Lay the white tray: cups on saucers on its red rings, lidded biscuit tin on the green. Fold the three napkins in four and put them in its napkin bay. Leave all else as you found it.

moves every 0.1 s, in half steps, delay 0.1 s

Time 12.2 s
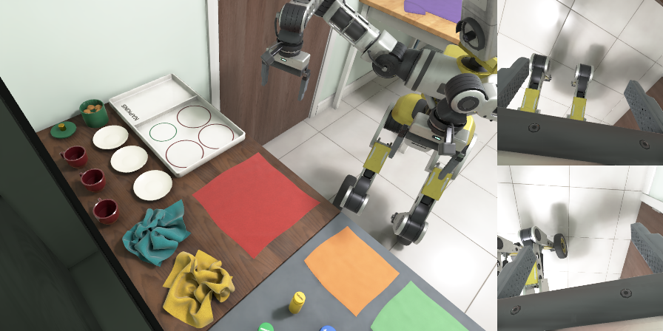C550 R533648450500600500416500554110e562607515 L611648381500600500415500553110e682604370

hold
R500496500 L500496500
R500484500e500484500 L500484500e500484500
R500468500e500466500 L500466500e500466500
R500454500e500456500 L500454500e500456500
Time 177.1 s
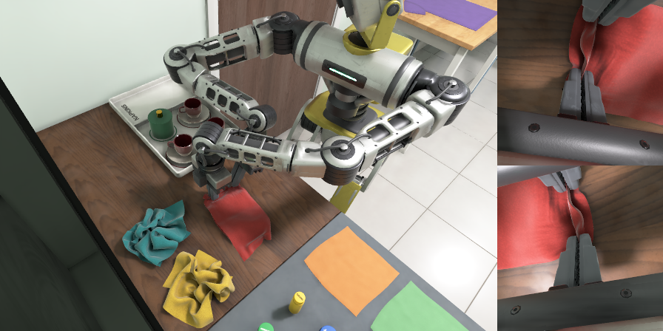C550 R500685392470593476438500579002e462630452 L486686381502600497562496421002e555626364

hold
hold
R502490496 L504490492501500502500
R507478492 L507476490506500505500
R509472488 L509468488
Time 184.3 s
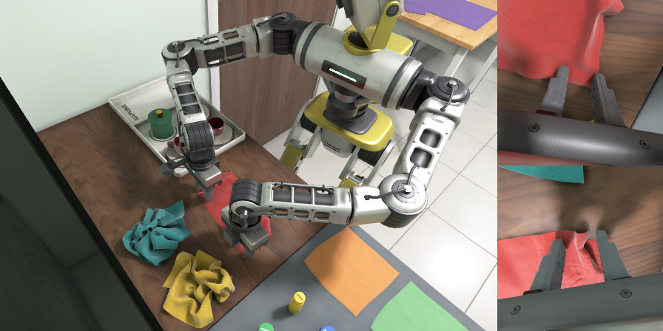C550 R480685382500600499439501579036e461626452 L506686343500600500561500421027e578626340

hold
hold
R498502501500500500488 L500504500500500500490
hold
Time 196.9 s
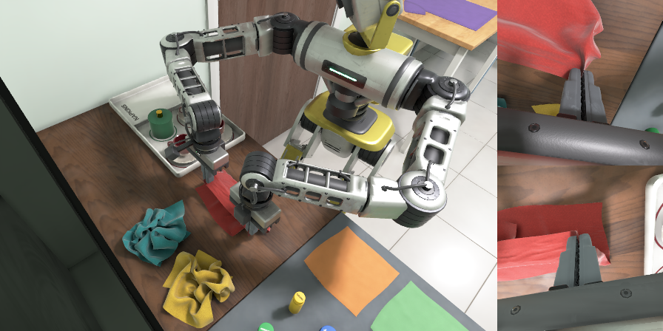C550 R483670385499600499433500574002e460620453 L512670349499600500567500426002e583619336

R506436505 L517434515
R502436503 L509434508
R499434498 L501434502500500500500
R496430495497500502500 L496432498497500502500
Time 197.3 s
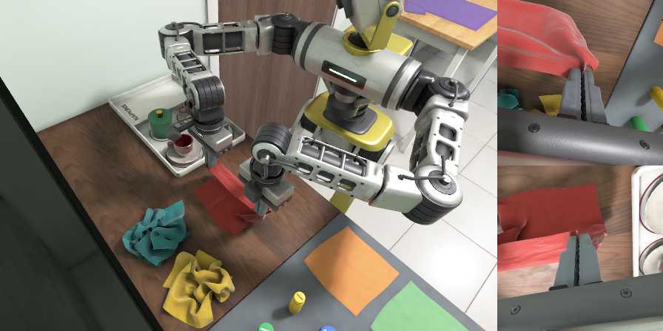C550 R485656387499600500433500574002e460613453 L516656352499600500567500426002e585613335

R495430494494500505500e503454498 L494432495495500504500e495456506
R491432492495500506500e506444501 L491432492494500505500e498450507
R489436489495500506500e506452498 L489436489493500508500e502444509
R485442487493500508500e509458498 L485442487493500508500e497452510
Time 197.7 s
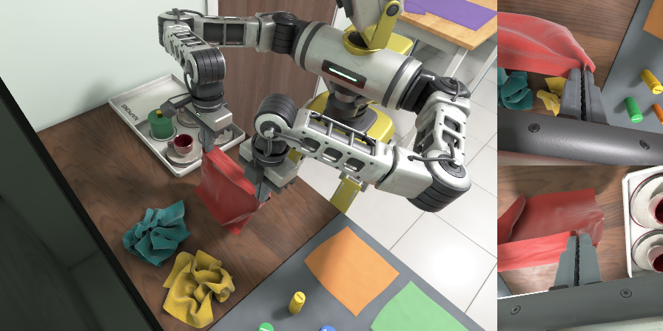C550 R484641385496600496433500574002e460604453 L514641351497600497567500426002e584604336

R481446485493500508500e510458500 L482446483493500508500e497462510
R472452476493500508500e511464494 L473452478493500508500e488474514
R466456468492500509500 L464456470492500509500e481478517
R458460462490500510500 L455460461492500509500e476480521
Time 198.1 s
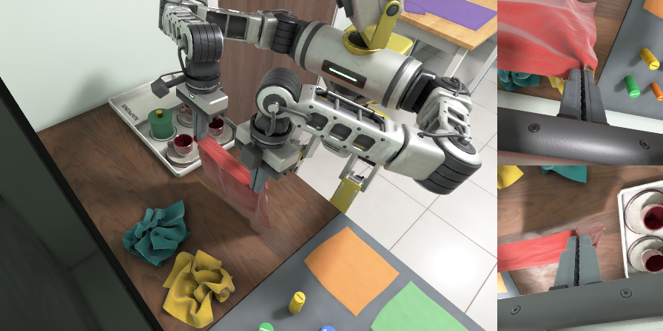C550 R479629381491599492433500574002e462595452 L510629347491599491567500426002e583595339

R455464461490500510500 L455464461493500510500e476482521
R471480475495500506500 L472480473495500506500
R490494490
L499500498
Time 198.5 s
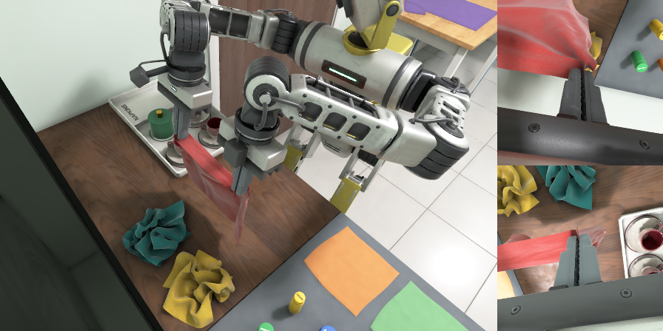C550 R471622374485598486433500574002e464592448 L502622340485598487567500426002e578591343

hold
L500500500
hold
hold
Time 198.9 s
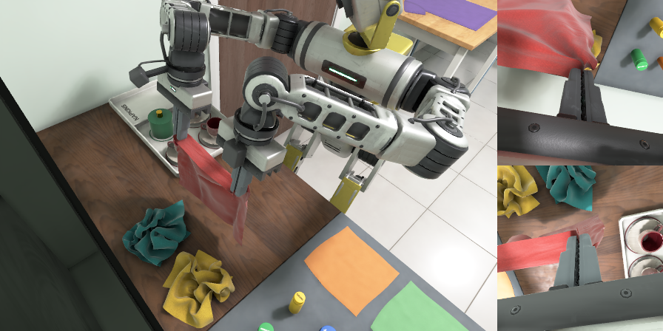C550 R471622374485598486433500574002e465592448 L502622340485598486567500426002e578591343

hold
hold
hold
hold
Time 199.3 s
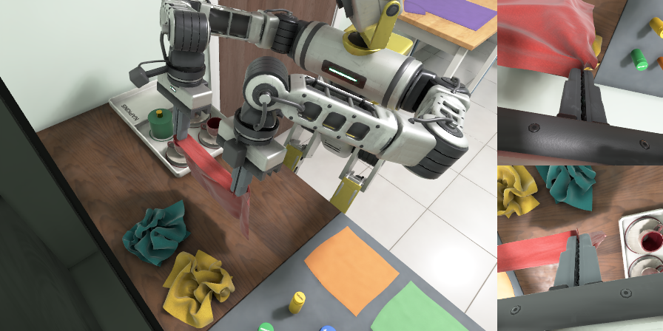C550 R471622374485598486433500574002e465592448 L502622340485598486567500426002e578591343

hold
hold
hold
hold
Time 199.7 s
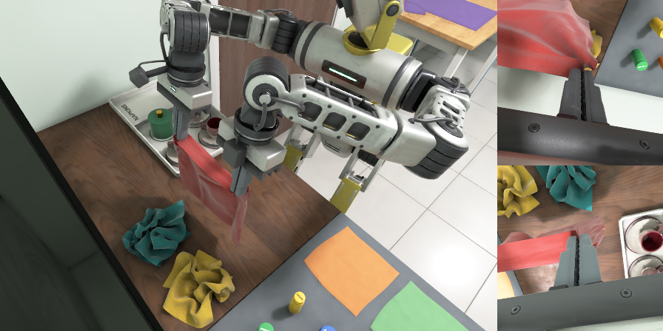C550 R471622374485598486433500574002e465592448 L502622340485598486567500426002e578591343

hold
hold
hold
hold
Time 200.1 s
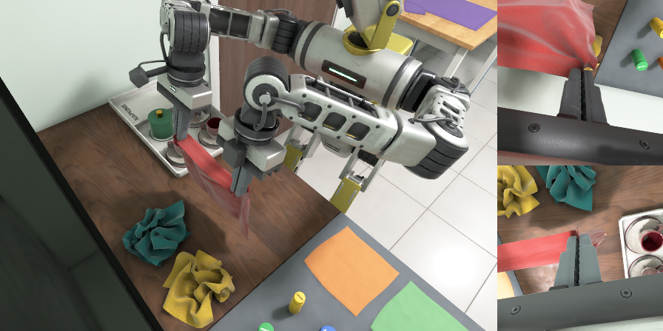C550 R471622374485598486433500574002e465592448 L502622340485598486567500426002e578591343

hold
hold
hold
hold
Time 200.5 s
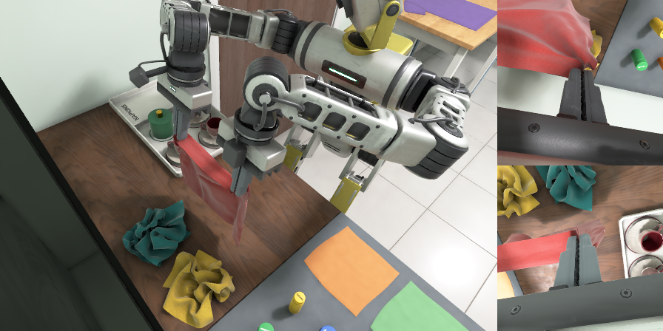C550 R471622374485598486433500574002e465592448 L502622340485598486567500426002e578591343

hold
hold
hold
hold
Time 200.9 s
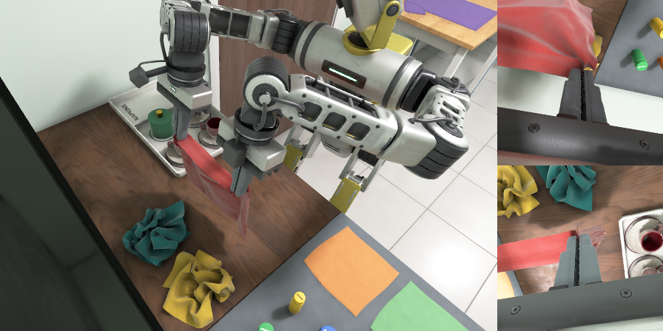C550 R471622374485598486433500574002e465592448 L502622340485598486567500426002e578591343

hold
hold
hold
hold
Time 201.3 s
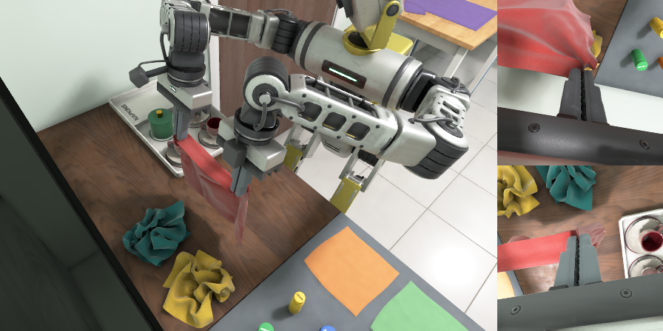C550 R471622374485598486433500574002e465592448 L502622340485598486567500426002e578591343

R506524505 L506524505
R514546512 L514546512
R518554517 L518554517
R520550520 L520548520
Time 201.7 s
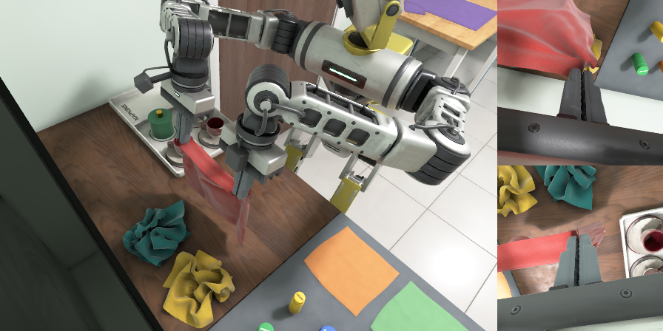C550 R473627375484598486433500574002e463594450 L503627341485598486567500426002e580594340

R524546522 L524546522
R528544524502500499500 L528544524502500499500
R531542527503500498500 L531542527e523516485
R532540528502500496500 L532542528503500498500e522516486
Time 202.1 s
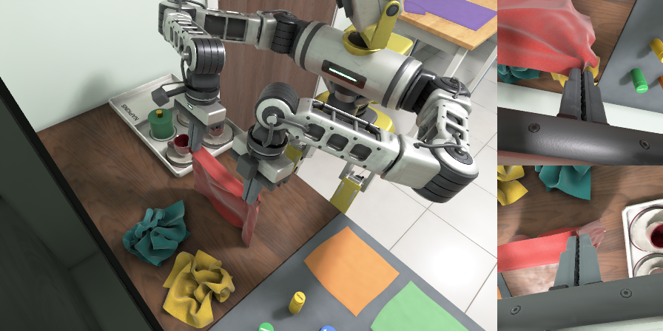C550 R478637380485598486433500574002e461599453 L508637346485598486567500426002e585600336

R533538530502498496500 L535538529e520516487
R533536530503498498500 L535536529502500496500
R536536530505500496500 L536534530504500495500
R537534532504500495500 L536534533504500495500
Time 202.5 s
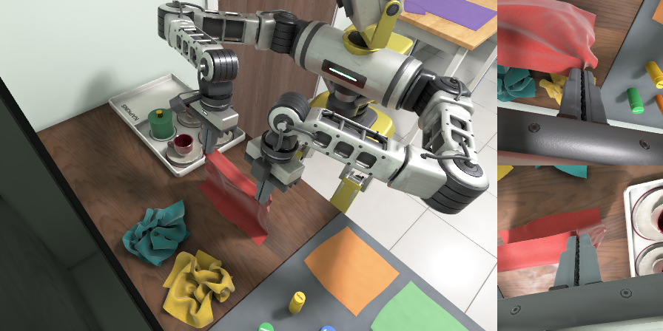C550 R485646386487598488433500574002e460603457 L516646352487598488567500426002e590603333

R537530532504500495500 L537532532505500496500
R538528534505500494500 L538528534506500495500
R538526534505500494500e499502508 L538526534507500492500
R538524536505500494500e499504508 L540522535507500492500
